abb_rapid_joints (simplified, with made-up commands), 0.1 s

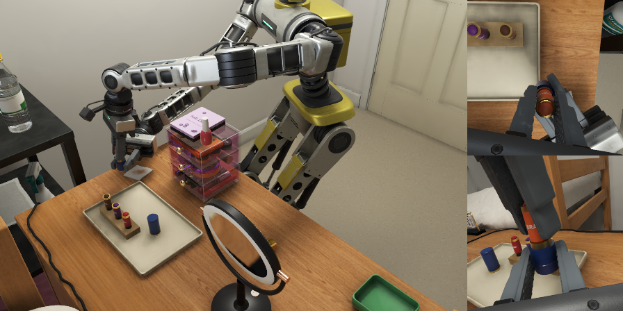R joints 43 -15 -35 40 -62 26 -106, 601 196 91, 52 86 0, 86 -52 0, 25. L joints 102 26 -114 66 -81 71 -129, 601 195 131, 18 4 -98, 23 -97 0, 20. Torso joints 352. Base. Camera 576 1144 794, -23 -76 -60, -95 30 -1
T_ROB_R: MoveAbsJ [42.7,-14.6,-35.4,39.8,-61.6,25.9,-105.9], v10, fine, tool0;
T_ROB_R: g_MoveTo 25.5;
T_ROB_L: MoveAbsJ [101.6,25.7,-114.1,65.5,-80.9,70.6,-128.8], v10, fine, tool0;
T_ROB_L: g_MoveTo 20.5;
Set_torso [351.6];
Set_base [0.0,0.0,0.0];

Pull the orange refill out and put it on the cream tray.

T_ROB_R: g_MoveTo 0.0;
T_ROB_L: MoveAbsJ [101.6,25.7,-114.1,65.5,-80.8,70.6,-128.8], v10, fine, tool0;
T_ROB_L: g_MoveTo 0.0;
Set_base [-0.1,-0.1,0.0];
